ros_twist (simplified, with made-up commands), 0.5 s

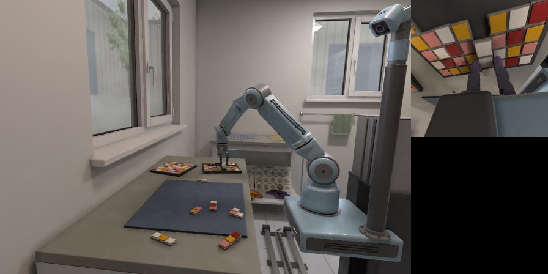R 497 -293 43, 0 0 -100, -98 -18 0, 23. Base. Camera 413 978 386, 14 -98 -15, -99 -14 1

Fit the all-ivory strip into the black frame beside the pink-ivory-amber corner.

twist: {linear: {x: 0.001, y: 0.001, z: -0.007}, angular: {x: 0.00, y: 0.00, z: 0.00}}
gripper: {position: 0.018}
cmd_vel: {linear: {x: 0.000, y: 0.000}, angular: {z: 0.000}}
